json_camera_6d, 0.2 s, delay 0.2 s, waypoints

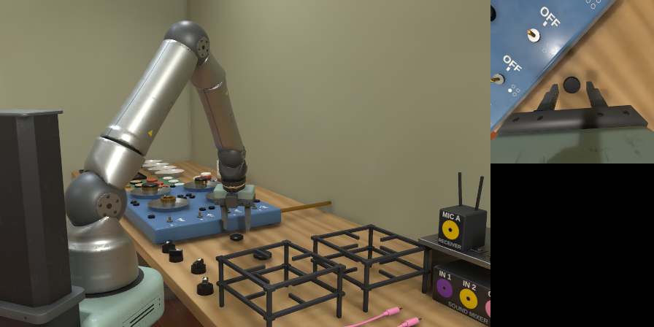R -24 179 1358, 6 93 37, 98 2 -20, 54. Base. Camera 1307, -1 -99 -17
{"arm": {"position": [-0.024, 0.179, 1.358], "rotation": [0.196, -0.376, 0.906, 0.979, 0.020, -0.203], "gripper": 0.054}, "base": [0.000, 0.000, 0.000]}

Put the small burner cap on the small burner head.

{"arm": {"position": [-0.025, 0.187, 1.360], "rotation": [0.196, -0.375, 0.906, 0.979, 0.020, -0.204], "gripper": 0.054}, "base": [0.000, 0.000, 0.001]}
